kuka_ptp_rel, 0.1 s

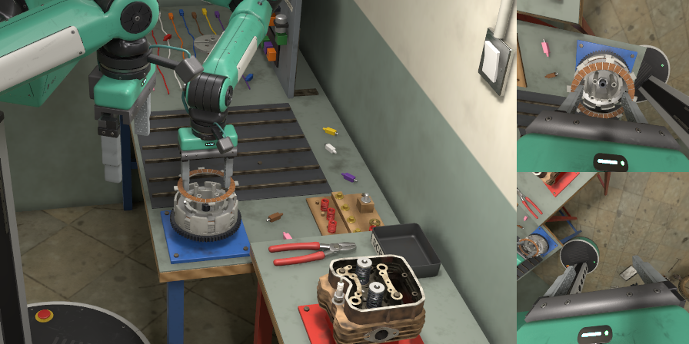R joints 156 82 -132 124 -70 105 -139, 394 -424 502, 0 0 -100, 0 -100 0, 110. L joints 65 27 -98 118 -119 84 29, 391 41 133, 0 -1 -100, -91 -41 0, 73. Torso joints 769. Base. Camera 728 -1354 1138, -14 82 -56, 98 20 5

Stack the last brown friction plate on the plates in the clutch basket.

L: PTP_REL {A1 -0.44, A2 -0.03, A3 -0.29, A4 -0.59, A5 -0.53, A6 -0.47, A7 -0.32}
L: GRIP(75.9)
